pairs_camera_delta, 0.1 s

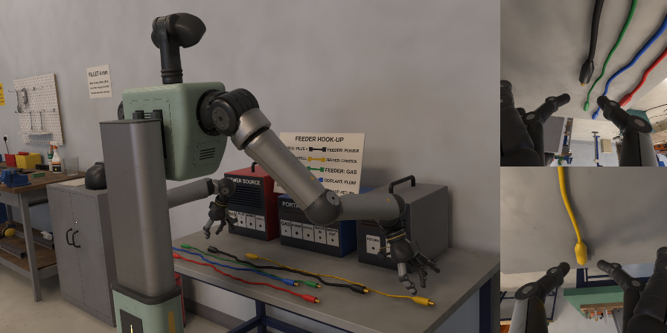R 512 365 1470, 37 92 -15, 70 -17 69, 42, tips 0 -31 145, 23 103 129, 0 29 147, -23 103 129. L -159 286 2059, -26 87 42, -63 17 -75, 41, tips 0 30 145, 23 -102 130, 0 -29 146, -23 -96 135. Base. Camera 680, -7 -99 -16

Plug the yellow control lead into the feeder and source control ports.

R: position x=+0 y=+0 z=+0 grip=+1 thumb thumb_x=+0 thumb_y=+0 thumb_z=+0 index index_x=+0 index_y=+0 index_z=+0 middle middle_x=+0 middle_y=-1 middle_z=+0 ring ring_x=+0 ring_y=+0 ring_z=+0 | L: position x=+50 y=+3 z=-33 rotation rx=+0.3 ry=-0.3 rz=-0.3 grip=+1 thumb thumb_x=+0 thumb_y=+1 thumb_z=+0 index index_x=+0 index_y=+0 index_z=+0 middle middle_x=+0 middle_y=+0 middle_z=+0 ring ring_x=+0 ring_y=-3 ring_z=-3 | base forward=+0 left=+0 turn_left=+0.0
